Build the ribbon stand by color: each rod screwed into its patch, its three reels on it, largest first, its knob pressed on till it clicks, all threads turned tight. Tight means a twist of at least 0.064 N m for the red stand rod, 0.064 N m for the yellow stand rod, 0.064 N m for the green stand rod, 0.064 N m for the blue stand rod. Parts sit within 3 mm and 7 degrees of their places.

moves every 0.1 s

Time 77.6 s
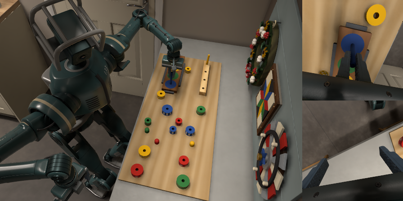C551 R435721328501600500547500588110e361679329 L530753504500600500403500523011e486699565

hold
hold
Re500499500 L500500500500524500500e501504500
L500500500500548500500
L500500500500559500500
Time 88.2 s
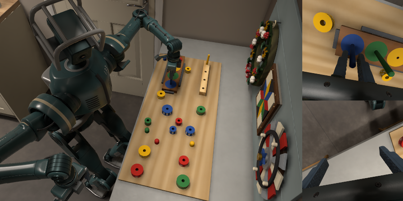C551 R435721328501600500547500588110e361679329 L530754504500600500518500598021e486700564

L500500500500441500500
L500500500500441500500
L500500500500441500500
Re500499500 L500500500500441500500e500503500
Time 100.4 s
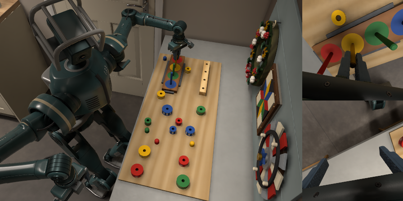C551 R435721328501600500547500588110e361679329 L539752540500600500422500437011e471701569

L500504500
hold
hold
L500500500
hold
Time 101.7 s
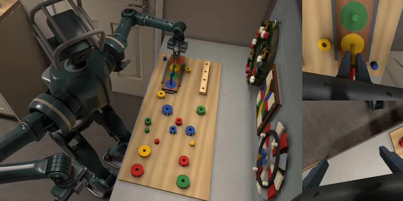C551 R435721328501600500547500588110e361679329 L539753540500600500408500540011e470701569

L500502500500559501500e500500500
L501502500500560501500
L501502500500559501500
L501502500500559501500e502501499
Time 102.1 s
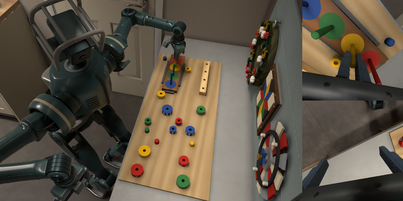C551 R435721328501600500547500588110e361679329 L539753540500600500481500598011e470700569

L500502500500559501500
L500502500500559501500
L500502500500559501500e500501500
L501502500500559501500
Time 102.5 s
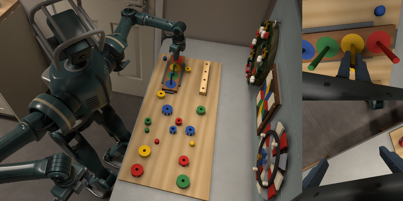C551 R435721328501600500547500588110e361679329 L539753540500600500562500578011e470701569

L501502500500560501500
L501502500500559500500e500499500
L500502500500559500500
L501502500500559501500e500502500
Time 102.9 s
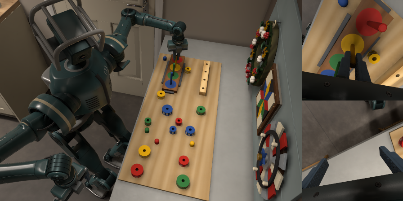C551 R435721328501600500547500588110e361679329 L539753540500600500600500503011e470700569

L501502500500559501500
L501502500500559500500
L500502500500559500500e499501500
L500502500500560501500
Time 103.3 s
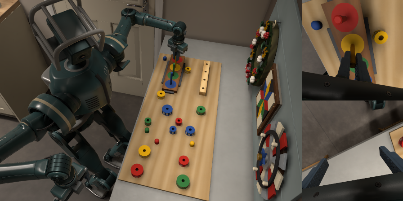C551 R435721328501600500547500588110e361679329 L539753540500600500567500426011e470701569

L500502500500559501500
L500502499500559501500e500500500
L500502500500555500510
L500502500500535500500
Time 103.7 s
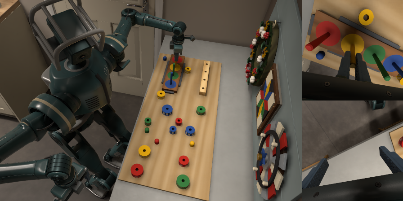C551 R435721328501600500547500588110e361679329 L539753540501600500490500401014e470700569

hold
L500500499500502501500
L500500500500496500500
L500500500500476500500
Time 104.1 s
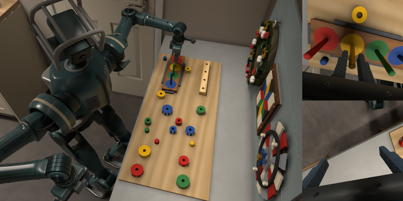C551 R435721328501600500547500588110e361679329 L539754540500600500480500402021e470700569

L500500500500454500500e500501500
L500500500500443500500
L500500501500441500500e499501500
L500499500500440500500
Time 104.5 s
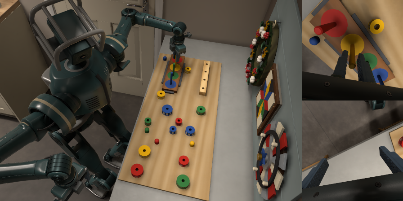C551 R435721328501600500547500588110e361679329 L539754540500600500552500415021e470700569

L500500500501440500500e500502500
L500500500501440500500
L500500500500441500500
L500499500500441500500e499501500
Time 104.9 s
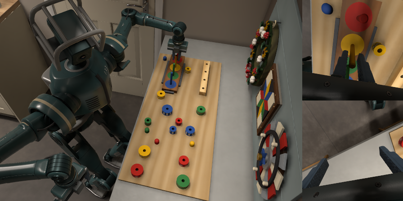C551 R435721328501600500547500588110e361679329 L539754540500600500599500485021e470700569

L500500500500441500500
L500500500500441500500
L500500500500440500500e499501500
L500500500501441500500
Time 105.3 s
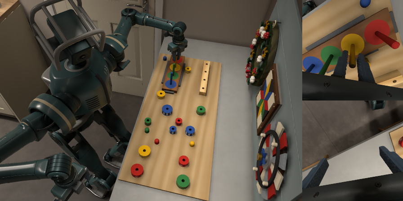C551 R435721328501600500547500588110e361679329 L539753540500600500575500566021e470701569

L500500500501441500500
L500500500500441500500e499503500
L500499500500441500500
L500500500500440500500
